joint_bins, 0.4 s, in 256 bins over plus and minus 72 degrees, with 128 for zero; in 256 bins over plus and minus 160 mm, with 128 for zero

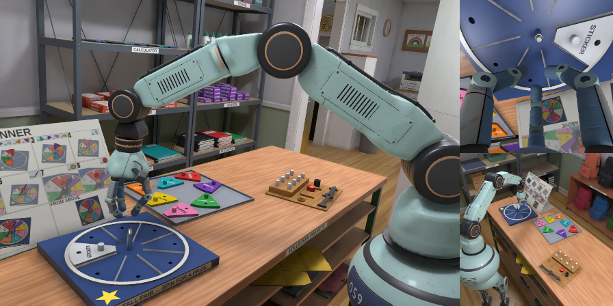R joints 25 49 67 3 58 -15, 575 -265 105, 2 0 -100, 98 -19 2, 25, tips 0 -21 147, 18 10 146, -18 10 147. Torso joints 306. Base. Camera 570 582 502, -26 -93 -27, -97 24 10

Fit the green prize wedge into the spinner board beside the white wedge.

142 124 139 130 122 111 45 128 128 128 128 128 128 128 128 128 128 128 128 128
